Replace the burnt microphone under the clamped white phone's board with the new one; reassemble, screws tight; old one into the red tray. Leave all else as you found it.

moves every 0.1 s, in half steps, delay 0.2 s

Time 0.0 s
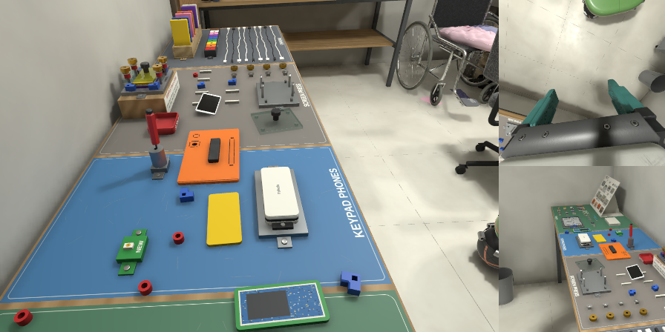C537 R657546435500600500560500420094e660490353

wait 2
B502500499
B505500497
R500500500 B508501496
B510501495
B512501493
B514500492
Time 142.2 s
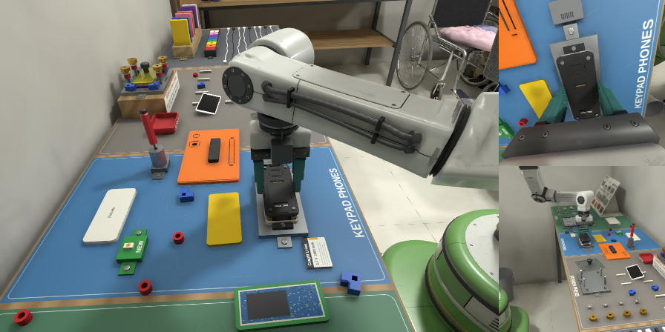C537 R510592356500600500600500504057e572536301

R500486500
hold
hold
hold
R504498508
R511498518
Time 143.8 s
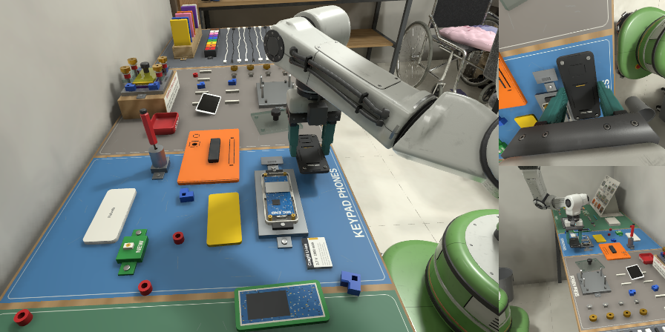C537 R529593382500600500600500504057e569546311

R500536500e507500498
R500522500502500501512
hold
R501502498500500500500
hold
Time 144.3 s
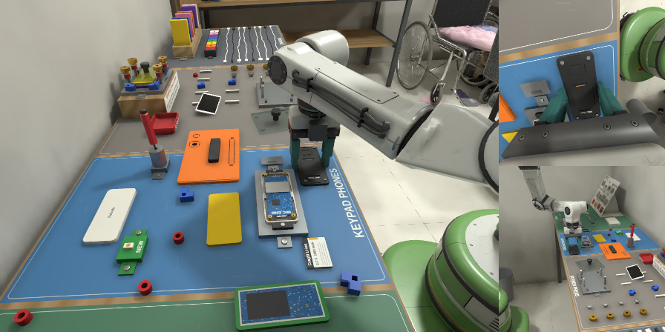C537 R529601383500600500600500504057e571546311

R500500500
hold
hold
hold
R500490500
R500478500
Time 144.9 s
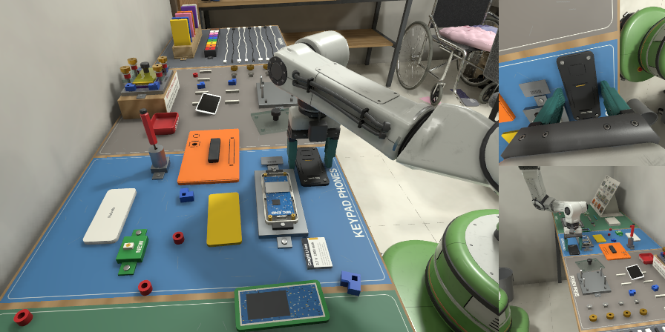C537 R529601383500600500600500504069e571546311

R496460495
R488446489500500500487
R477448473
R464462458
R448480439
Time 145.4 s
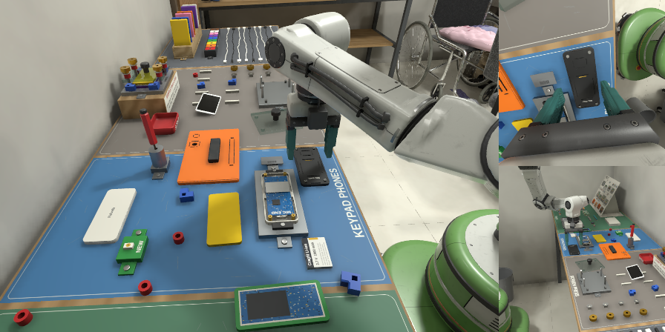C537 R527591380500600500600500504069e569545310

R439492431
R441498435
R451500445
R467500461
R478500476
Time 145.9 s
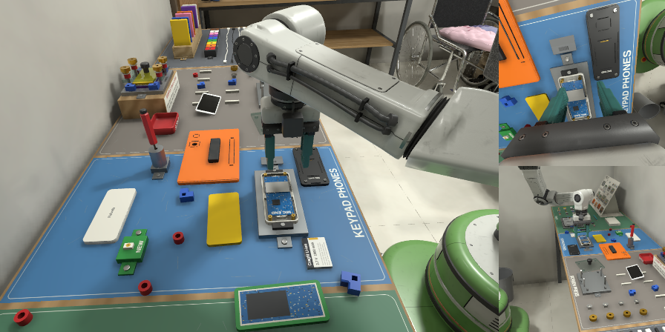C537 R513588364500600500600500504056e569539304

R490500490
hold
R500498500
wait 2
R500508500
R500518500
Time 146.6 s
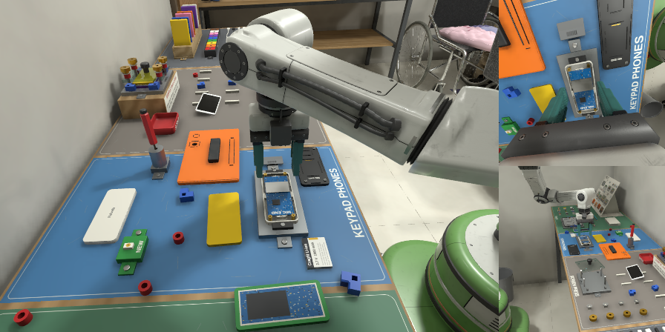C537 R510588361500600500600500504056e568538303

R500530500e504502501
R500534500
R501530498
R503522500
R500512500
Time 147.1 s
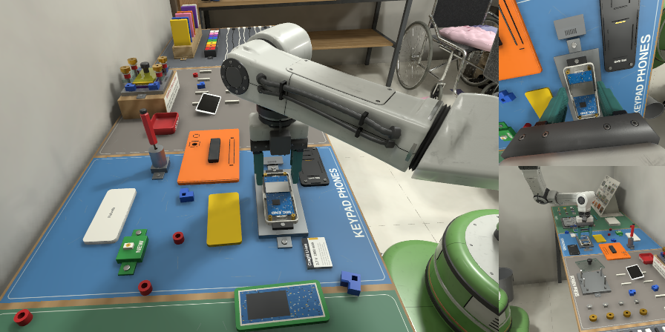C537 R510595361500600500600500504056e570539304

hold
hold
R500498500500500500460
R500500500500500500460
R500500500500500500460
hold
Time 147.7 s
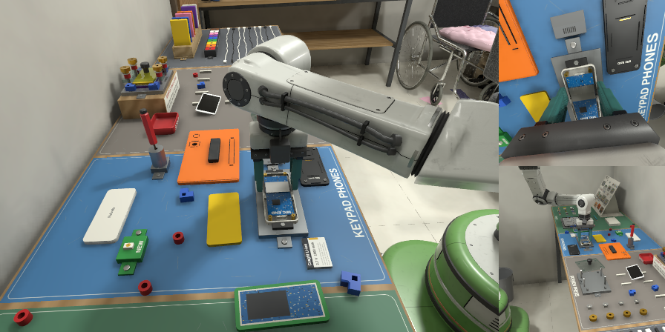C537 R510597361500600500600500504056e570539304

R502498501500500500460
R500498500500500500490
R500498500500500500490
R500498500499500502490
hold
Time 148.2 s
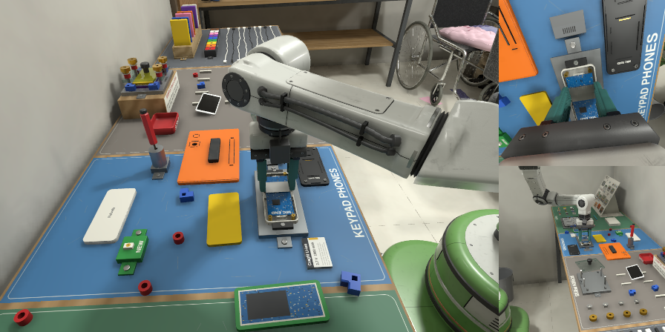C537 R510597361500600500600500504044e570539304

hold
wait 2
R500492500500500500500
R500484500
R500472500
R500468500
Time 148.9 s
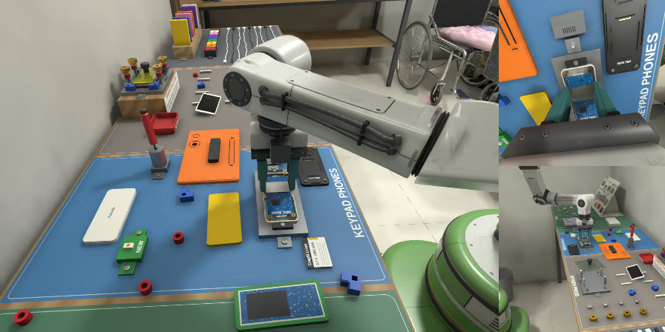C537 R510597361500600500600500504044e570539304

R500470500
R500476500
R500486500
hold
hold
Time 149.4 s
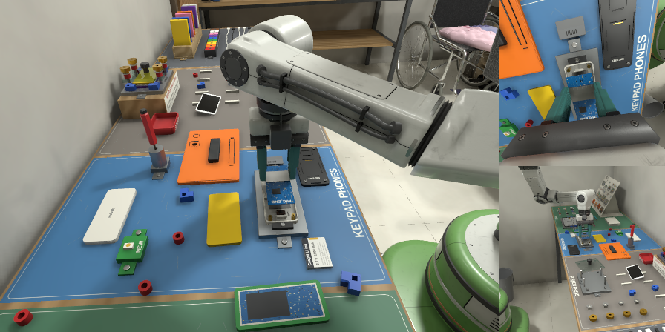C537 R510589361500600500600500504044e569538303

hold
R510500497
R524500495
R543498489
R558498485e554482480
R573502482e569476476
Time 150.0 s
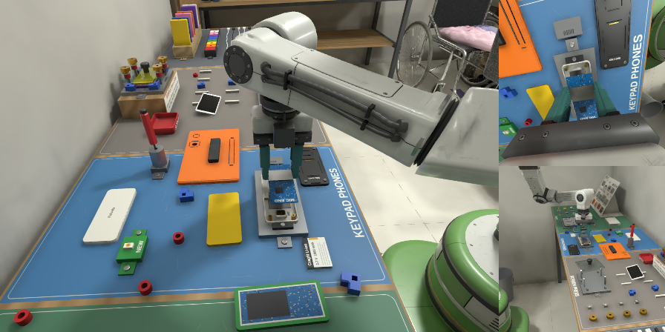C537 R513589360500600500600500504044e573537302

R579508481e577474480
R563522484e567482487
R540536490e545490496
R518546496
R507546498
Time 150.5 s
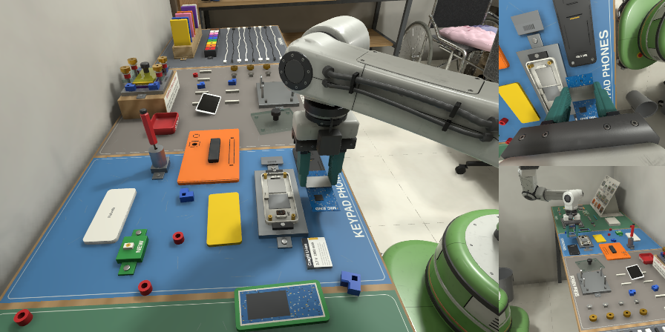C537 R530592356500600500600500504044e590532297

R502536501
R500522500500500500512
R500510500
hold
hold
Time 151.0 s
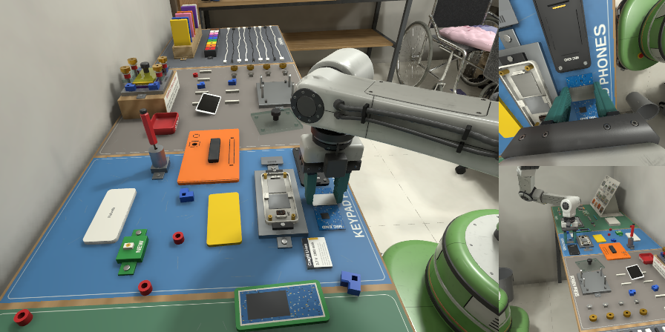C537 R532601356500600500600500504044e591533299

hold
hold
hold
hold
R500488500
R498474499500500500467
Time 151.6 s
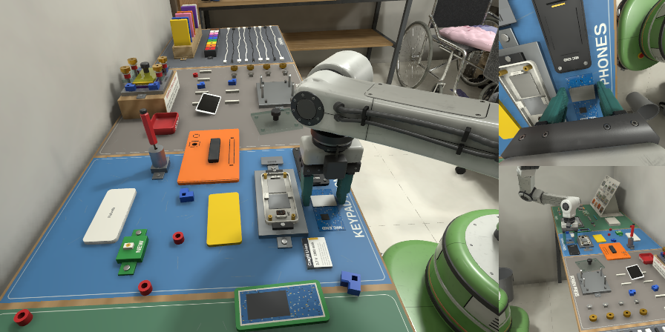C537 R531602355500600500600500504056e591533299

R491454496
R479442492
R456450483
R434470472
R424488469e448496494
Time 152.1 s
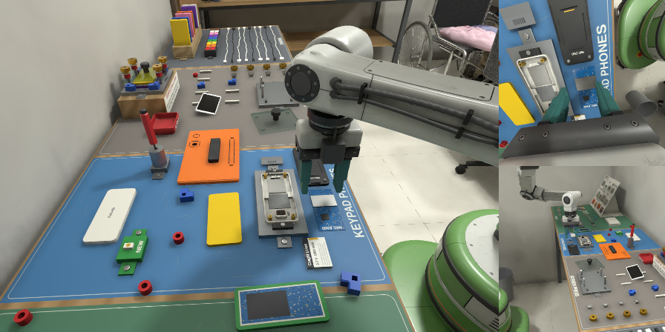C537 R527591354500600500600500504042e587532297

R426498468e449496495
R445504477e464498498
R468504486
R486504495
hold
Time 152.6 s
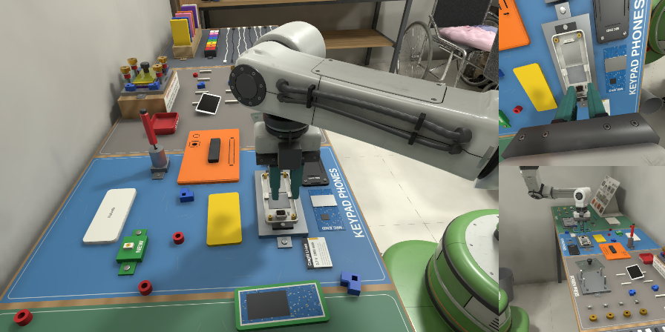C537 R511590347501600500600499504023e577531297

hold
hold
R500506500
R500516500
R500526500
R500530500
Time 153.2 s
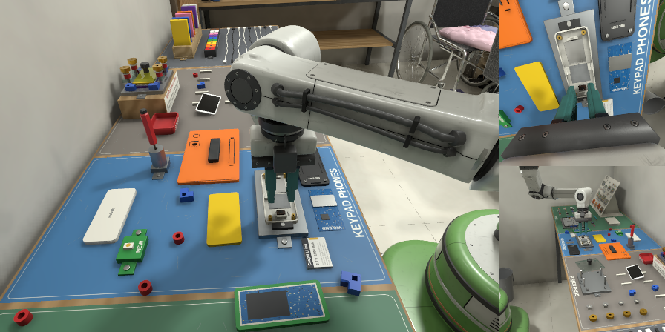C537 R510592347500600500600500504023e577532297

R500528500
R500520500
R502510501
hold
hold
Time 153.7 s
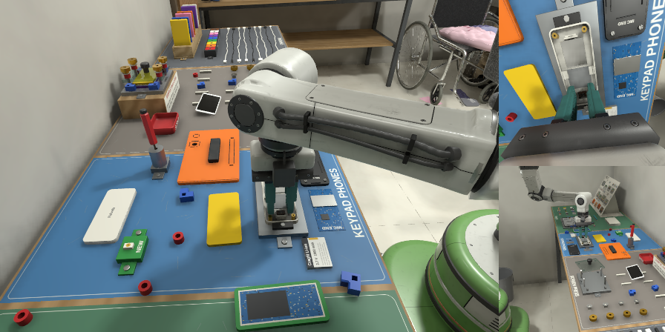C537 R510598347500600500600500504023e578534298

R500500500500500500493
hold
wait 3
R500500500500500500493
hold
R500498500500500500494
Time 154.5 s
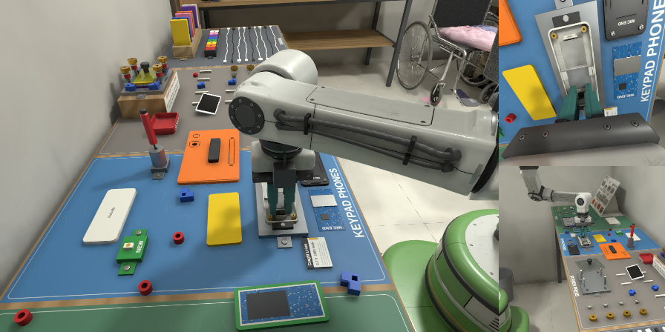C537 R510598347500600500600500504014e578534298

hold
hold
hold
R500494500
R500486500
R502476501
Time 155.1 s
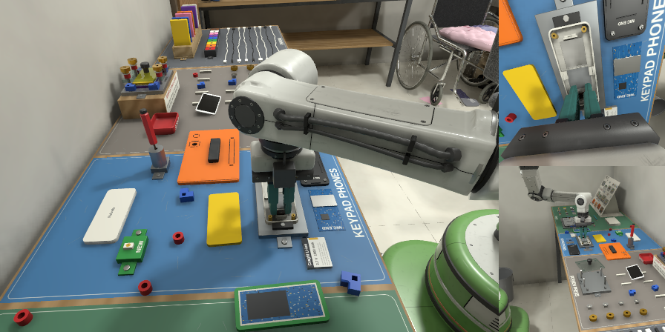C537 R510597347500600500600500504014e578534298

R502468501
R500468500
R500476500
R500486500e495490494
hold
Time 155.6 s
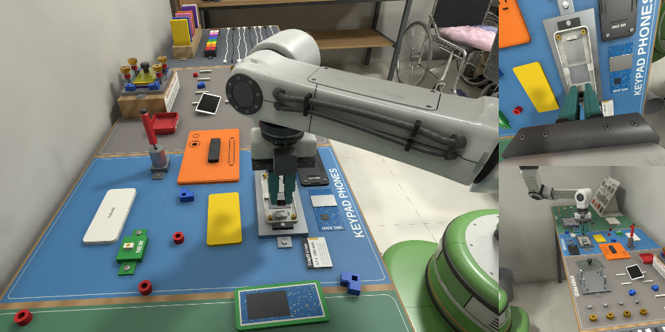C537 R511591347500600500600500504014e577532297

hold
hold
R495498511500502500500
R488496523
R477492545500506500500
R466486564500510500500
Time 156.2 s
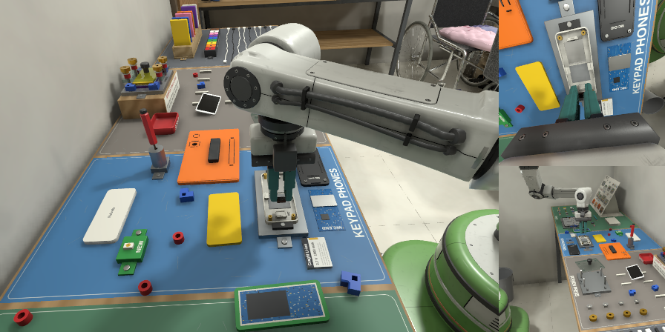C537 R510590348500600500600500503014e574532297

R454484583500512500500
R449482594500514500500e395514542
R446482597500514503500e393510551
R444482597500514503500e394506556
R440484595500514500500e398502564
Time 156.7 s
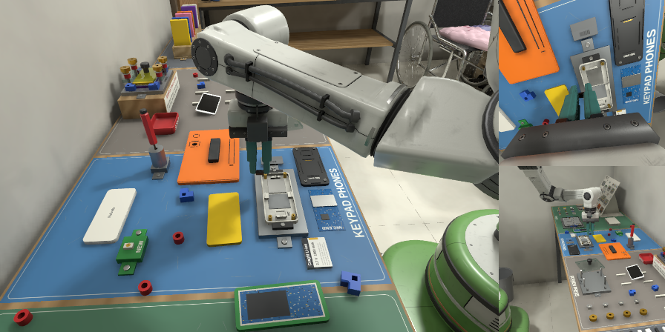C537 R499586367501600500600499493014e550536307

R437486596500514500500e400494568
R435488592502514501500e408488569
R431490588500516503500e414482571
R426492584500516503500e418476574
R421494581502514501500e422470577
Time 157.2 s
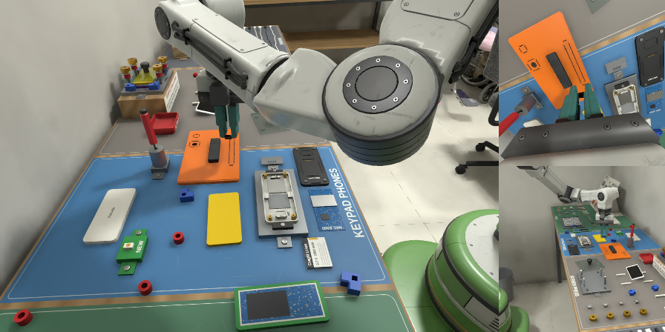C537 R483582392501600500598499481014e525534325

R416498577502514501500
R411500574502514501500
R409502570500516503500
R407504566500516503500
R408506564500514503500
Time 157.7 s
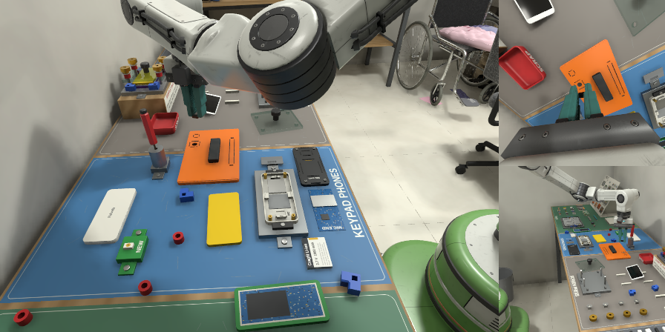C537 R462582413501600500595499468014e506526347

R411506561500512503500e456452597
R423510550500512503500
R441516536500508503500
R466524520500504503500
R484526505
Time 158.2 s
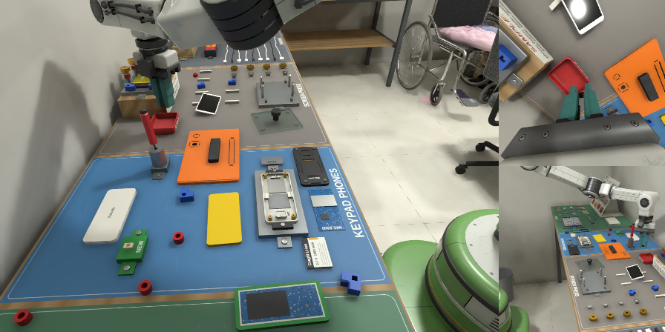C537 R441584429501600500590499457014e497516371

R494516495
hold
R500500497500502500500
hold
hold
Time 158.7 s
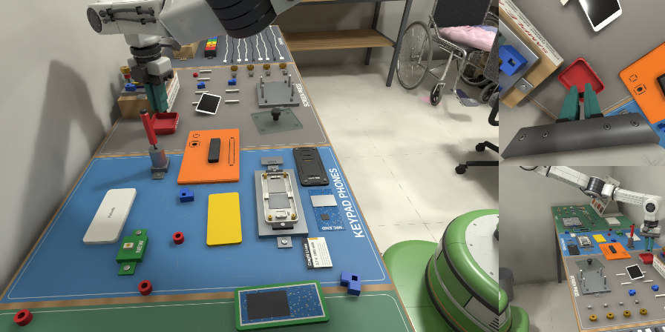C537 R438588431500600500590500456014e497516374

R502506501
R500514503
R500530503
R500540500
R501540498
